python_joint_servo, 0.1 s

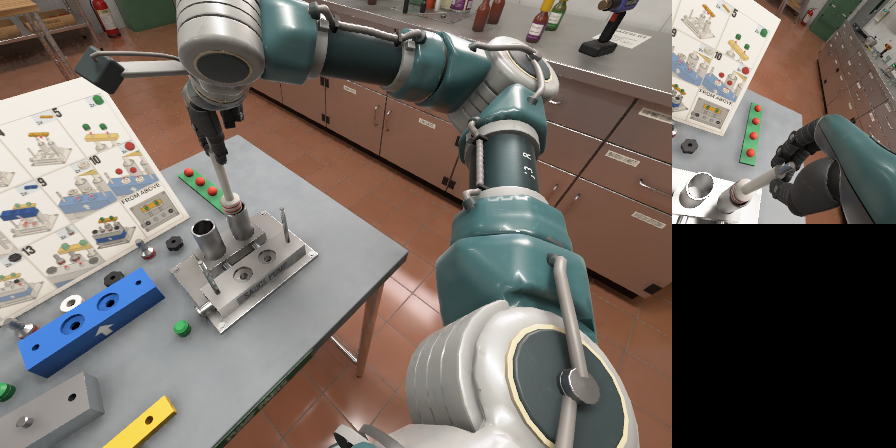R joints 103 65 -79 123 69 -92 71, 500 -219 1071, 7 3 -100, 96 -27 6, 5, tips 14 36 124, 24 60 125, 6 52 124, -10 43 56, -22 42 51. Torso joints 627. Base. Head -47 49. Camera 106 -61 1346, 45 -48 -75, -73 -69 0
arm.servo_j([1.803, 1.141, -1.382, 2.153, 1.207, -1.600, 1.244])
arm.gripper.move(0.005)
arm.move_thumb(0.014, 0.036, 0.124)
arm.move_index(0.024, 0.060, 0.125)
arm.move_middle(0.006, 0.052, 0.124)
arm.move_ring(-0.010, 0.043, 0.056)
arm.move_little(-0.022, 0.042, 0.051)
torso.move(0.627)
base.move(0.000, 0.000, 0.000)
head.move(-0.815, 0.847)

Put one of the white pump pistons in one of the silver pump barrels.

arm.servo_j([1.793, 1.145, -1.386, 2.159, 1.197, -1.593, 1.249])
arm.gripper.move(0.000)
arm.move_thumb(0.017, 0.043, 0.122)
arm.move_index(0.022, 0.051, 0.123)
arm.move_middle(0.007, 0.053, 0.125)
arm.move_ring(-0.010, 0.042, 0.056)
